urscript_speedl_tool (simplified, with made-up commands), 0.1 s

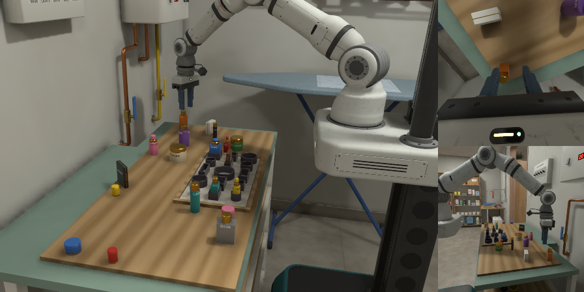R -119 428 1512, 1 100 -1, -56 0 -83, 41. Base. Camera 544, 1 37 93, 100 -2 0

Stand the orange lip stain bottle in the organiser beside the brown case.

speedl(in_tool([-0.057, -0.036, 0.036, -0.02, -0.06, 0.15]), a=5)
rq_move(161)
set_base([0.000, 0.000, 0.00])
